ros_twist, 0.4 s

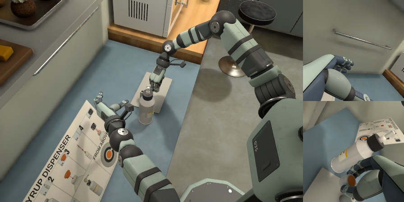R 472 -407 132, 0 0 -100, 45 89 0, 21, tips 13 21 104, 20 54 105, 5 55 105, -8 34 49. L 617 -156 329, -15 -93 -34, -99 16 0, 81, tips 13 9 104, 18 -88 104, 3 -88 106, -11 -88 102. Base. Camera 462 347 989, 2 -62 -79, -99 -12 7

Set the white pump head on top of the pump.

right_twist: {linear: {x: 0.026, y: 0.073, z: 0.210}, angular: {x: -0.01, y: 0.03, z: -1.74}}
right_gripper: {position: 0.006}
right_thumb: {thumb_x: 0.000, thumb_y: 0.003, thumb_z: -0.001}
right_index: {index_x: 0.000, index_y: 0.000, index_z: 0.000}
right_middle: {middle_x: 0.000, middle_y: 0.000, middle_z: 0.000}
right_ring: {ring_x: 0.000, ring_y: 0.000, ring_z: 0.000}
left_twist: {linear: {x: 0.000, y: 0.000, z: 0.000}, angular: {x: 0.00, y: 0.00, z: 0.00}}
left_gripper: {position: 0.081}
left_thumb: {thumb_x: 0.000, thumb_y: 0.000, thumb_z: 0.000}
left_index: {index_x: 0.000, index_y: 0.000, index_z: 0.000}
left_middle: {middle_x: 0.000, middle_y: 0.000, middle_z: 0.000}
left_ring: {ring_x: 0.000, ring_y: 0.000, ring_z: 0.000}
cmd_vel: {linear: {x: 0.000, y: 0.000}, angular: {z: 0.000}}
